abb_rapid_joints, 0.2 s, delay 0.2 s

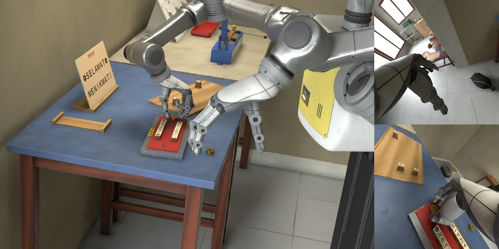R joints 61 79 -81 99 -80 100 17, 411 -418 46, 0 1 -100, -97 -25 0, 29, tips 15 28 134, 25 73 135, 6 73 135, -11 43 71. L joints 33 134 -27 144 94 -40 53, 446 399 333, 0 0 -100, -100 0 0, 104, tips 9 10 133, 25 -112 135, 6 -113 135, -11 -113 131. Torso joints 680. Base. Camera 723 1407 815, -18 -90 -40, -98 15 9
T_ROB_R: MoveAbsJ [60.7,79.1,-81.5,99.4,-79.9,99.6,17.3], vmax, fine, tool0;
T_ROB_R: g_MoveTo 29.2;
T_ROB_R: Set_thumb [14.9,28.0,134.0];
T_ROB_R: Set_index [25.5,73.2,135.3];
T_ROB_R: Set_middle [6.5,73.5,134.9];
T_ROB_R: Set_ring [-10.6,43.3,71.4];
T_ROB_L: MoveAbsJ [33.3,133.6,-26.9,143.8,93.6,-40.1,53.2], vmax, fine, tool0;
T_ROB_L: g_MoveTo 103.7;
T_ROB_L: Set_thumb [8.8,10.0,133.1];
T_ROB_L: Set_index [24.9,-112.5,134.8];
T_ROB_L: Set_middle [6.5,-112.6,135.3];
T_ROB_L: Set_ring [-11.3,-113.2,131.3];
Set_torso [680.1];
Set_base [0.0,0.0,0.0];

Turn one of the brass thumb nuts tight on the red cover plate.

T_ROB_R: MoveAbsJ [67.1,79.4,-86.4,116.8,-105.7,101.9,-14.0], vmax, fine, tool0;
T_ROB_R: Set_thumb [14.5,28.0,134.0];
T_ROB_R: Set_index [25.5,73.5,135.8];
T_ROB_R: Set_middle [6.5,73.4,134.9];
T_ROB_R: Set_ring [-10.6,43.8,71.1];
T_ROB_L: MoveAbsJ [33.7,133.8,-26.5,143.5,94.7,-40.5,52.5], vmax, fine, tool0;
Set_torso [676.6];
Set_base [0.0,0.1,0.0];
